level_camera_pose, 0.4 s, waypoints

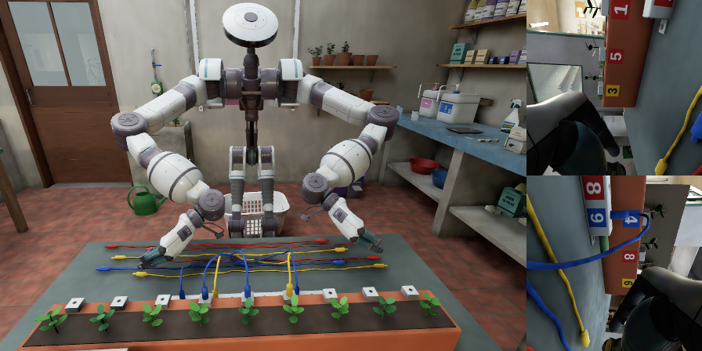R -346 542 637, -85 52 -3, -6 -15 -99, 3, tips 22 41 153, 24 75 155, 9 55 93. L 343 511 671, 81 58 -5, -6 16 98, 2, tips 21 -42 153, 24 -75 155, 9 -54 93. Base. Camera 602, 0 39 92, 100 0 0
R413636409415552497494485401003t500500500i500500500m500500500 L586628418581558495494516598002t500500500i500500500m500500500 B500500500

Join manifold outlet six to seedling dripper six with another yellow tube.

R413640409415553497494485401003i500500499 L587640419585552494498515599002m500500499
